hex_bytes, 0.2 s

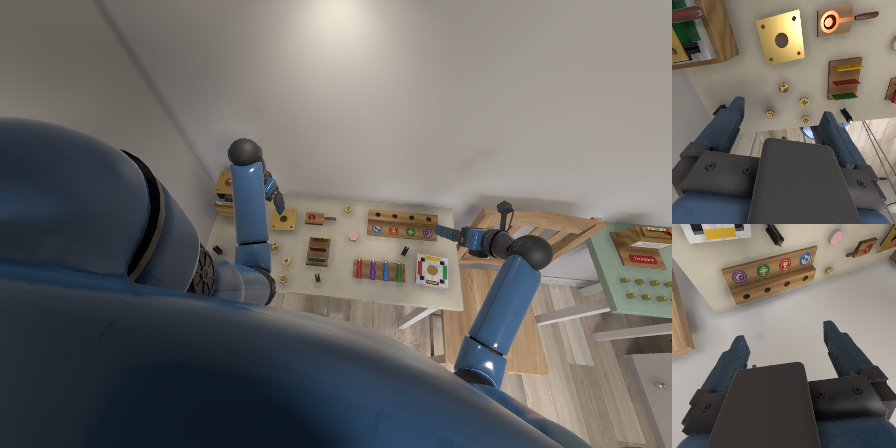R 340 697 347, -31 74 60, -94 -31 -11, 94. L -218 719 454, 0 100 0, 91 0 -41, 94. Base. Camera 1738, 0 88 47, 100 0 0

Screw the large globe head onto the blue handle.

83F7E384C8008008000007FF7FF865800800800000800800800
